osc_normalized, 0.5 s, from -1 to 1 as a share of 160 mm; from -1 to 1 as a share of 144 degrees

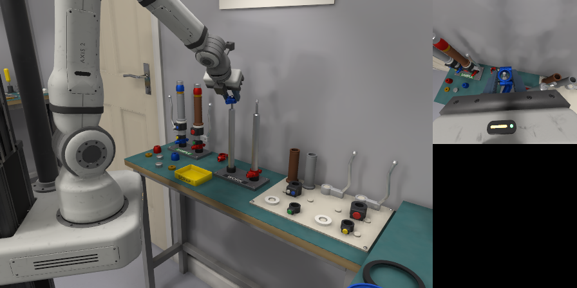R 476 287 280, 42 58 -70, 81 -59 -1, 30. Camera 223 -719 499, 18 92 -35, 98 -20 0

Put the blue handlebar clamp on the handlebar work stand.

[-0.002, -0.002, -0.262, 0.000, 0.000, 0.001, 0.61]
